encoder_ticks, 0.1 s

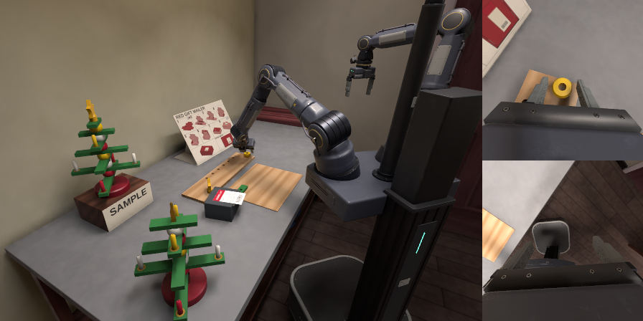R joints -10 11 9 98 -21 79 24, 408 -180 376, 0 0 -100, 0 -100 0, 110. L joints 9 61 -34 86 93 44 45, 599 332 54, 58 -36 -73, -53 -85 0, 53. Torso joints 576. Base. Camera -653 719 656, 86 -24 -45, -28 -96 -1
1937,2177,2146,3159,1808,2941,2320,110,2150,2740,1660,3025,3111,2551,2564,53,576,0,0,2048

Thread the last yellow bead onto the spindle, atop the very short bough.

1937,2177,2146,3159,1808,2941,2320,110,2167,2766,1672,3010,3130,2547,2541,53,576,0,0,2048
